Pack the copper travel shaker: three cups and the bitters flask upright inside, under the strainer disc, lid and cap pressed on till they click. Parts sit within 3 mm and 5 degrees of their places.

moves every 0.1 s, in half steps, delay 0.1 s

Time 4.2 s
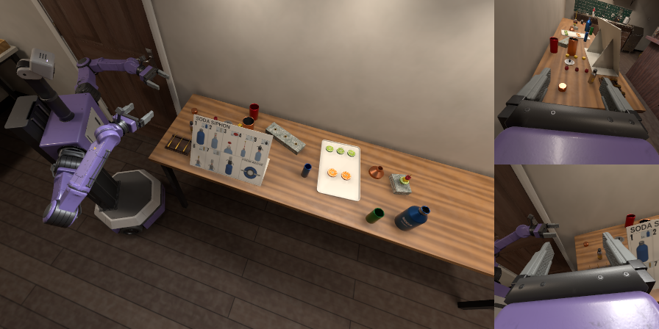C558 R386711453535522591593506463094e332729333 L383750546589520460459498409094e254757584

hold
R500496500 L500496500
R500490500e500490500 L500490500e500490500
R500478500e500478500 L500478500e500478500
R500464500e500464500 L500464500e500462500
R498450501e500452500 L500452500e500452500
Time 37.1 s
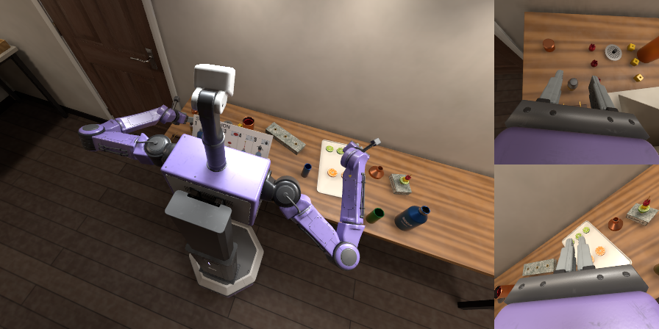C558 R632724410549558565569519430010e589723298 L424768495537572559585500447050e354700402

R565596401483548506500
R559596398483548506500
R555598398483548506500
R552596397485550505500
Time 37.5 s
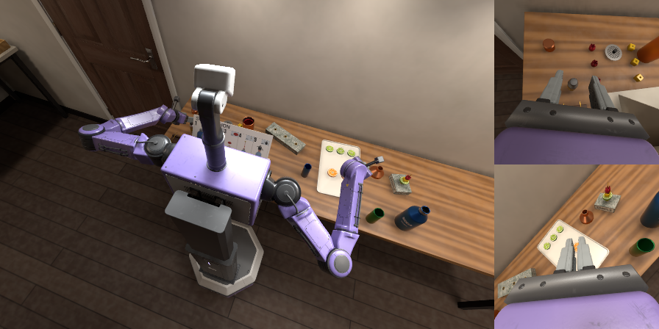C558 R642739394562565545548515413010e582723292 L424768495537572559585500447050e354700402

R549596398485550505500
R547596399485550505500
R545596399485548505500e497476486
R542594402484546503500e506472492
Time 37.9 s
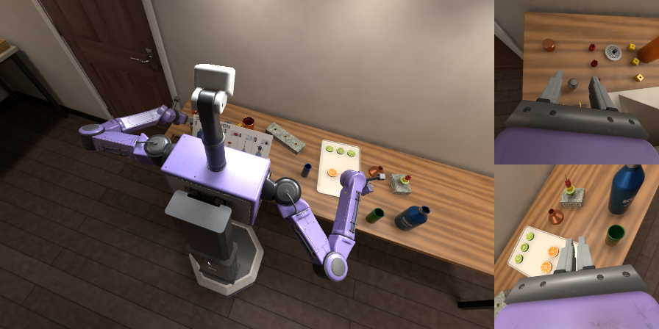C558 R650754378569569522522509403010e579723290 L424769495537572559585500447050e354700402

R540586409486544503500
R533572425489538504500
R528556441491530503500
R520538461492520503500
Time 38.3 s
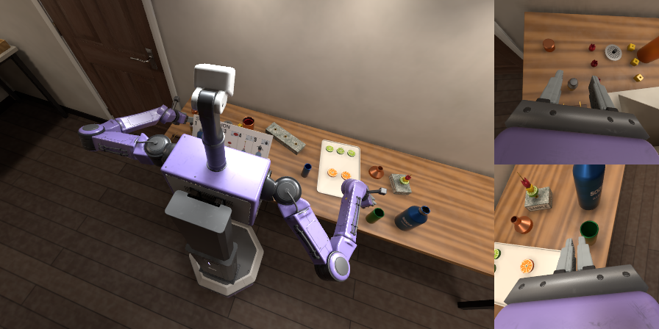C558 R656766366570571502501502400010e580720290 L424768495537572559585500447050e354699402

R513524476496512501500
R508512487498506501500
hold
hold
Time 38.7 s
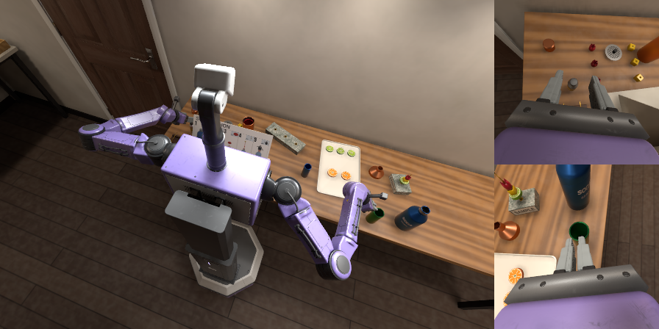C558 R657769363570572497496500400010e581720290 L424768495537572559585500447050e354699402

hold
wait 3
R516504498 L502516506500500500494
R535510496 L504532511500500500488
R555520493 L508546516
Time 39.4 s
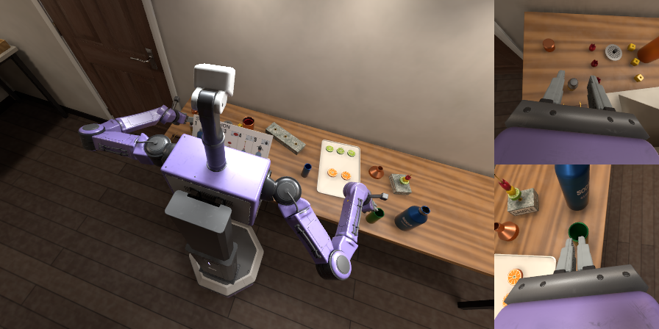C558 R659770362569572497495500400010e581721291 L424770496537572559585500447038e354699404

R566526494498500501500 L510550518
R557532493 L507542514
R542532494 L506532511
R522530496
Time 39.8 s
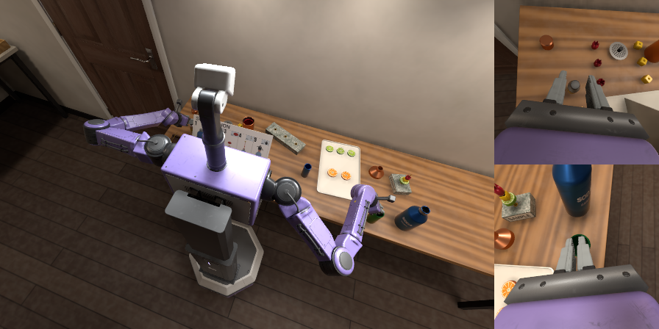C558 R668775361569572496495499400010e585722294 L426777498537572559584500446038e356699410

R510522499 L501508502500500500497
R502514499 L500502500
R500506500502500499516 L500500500500500500474
R500502500500498500500
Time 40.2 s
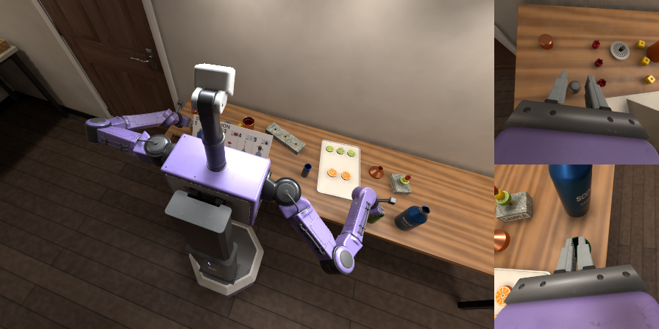C558 R670778361569572496495499400010e585723295 L426778499537572559585500447021e357699411

R500502500500496500500
hold
hold
hold
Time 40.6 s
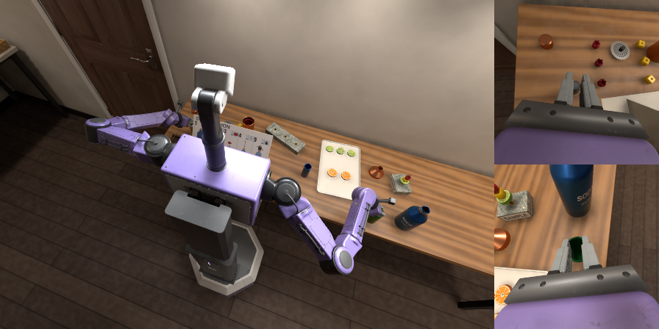C558 R670778361569572498497500400023e585723294 L426778499537572559585500447017e357699411

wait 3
R500484500
R499466503
R496448512500494500500
R485440524500486500500
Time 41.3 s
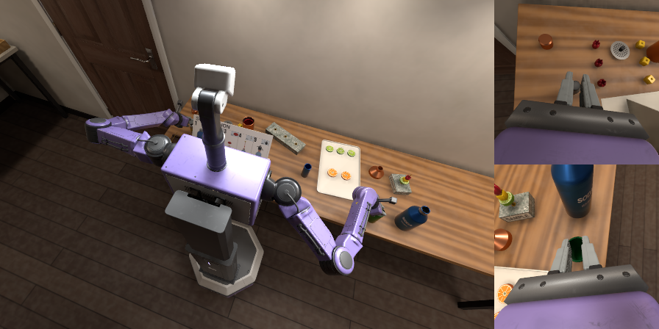C558 R670774361569572498497500400023e585722294 L426778499537572559585500447017e357699411

R472428546500474500500
R460416567500464500500
R448410586500456500500
R440408600500452500500
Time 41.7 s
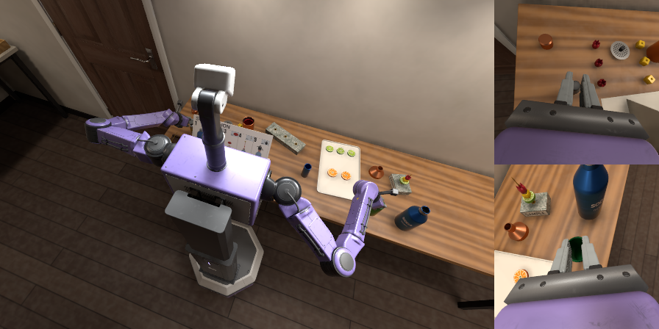C558 R664762370569572509514500401023e585719292 L426778499537572559585500447017e357699411

R432410607500448500500
R427414611500448500500
R421422613500448500500
R416430617500448500500
